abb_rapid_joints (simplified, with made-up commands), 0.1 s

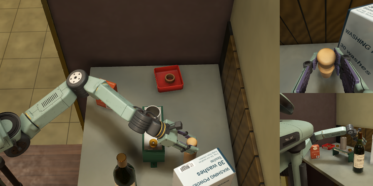R joints -9 105 79 88 114 65 -51, 807 -445 169, 63 -48 -60, -61 -80 0, 39. Torso joints 603. Base. Camera 300 -946 1442, 30 52 -80, 84 -55 -4
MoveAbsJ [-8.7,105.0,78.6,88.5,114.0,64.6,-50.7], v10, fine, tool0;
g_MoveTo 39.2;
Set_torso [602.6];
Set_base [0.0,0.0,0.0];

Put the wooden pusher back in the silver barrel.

MoveAbsJ [-8.0,108.4,76.2,85.9,110.8,67.7,-49.5], v300, fine, tool0;
g_MoveTo 30.3;
Set_base [-0.1,-0.1,0.0];
